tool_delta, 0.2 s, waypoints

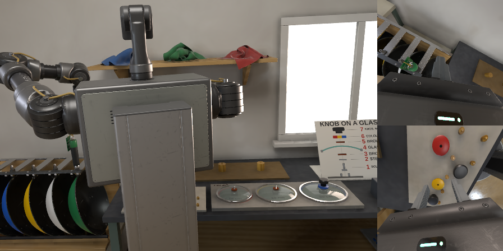R -168 609 1310, 1 100 0, 40 -1 -91, 55. L -474 330 1420, -18 71 68, 97 0 25, 0. Base. Camera 1497, -1 26 97, 100 5 0

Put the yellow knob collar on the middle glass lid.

R478489514501499510500 L500500500500500500501 B500500500
